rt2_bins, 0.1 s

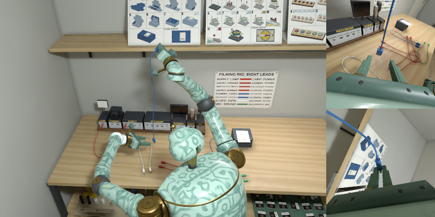R 567 -161 739, 93 -28 25, 3 73 69, 11. L 609 -45 158, -6 -86 -50, -100 7 -1, 50. Base. Camera -507 572 1262, 68 -46 -57, -58 -81 -4

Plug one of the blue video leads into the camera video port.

0 128 128 128 128 128 128 255 129 118 125 128 127 128 140 128 128 128
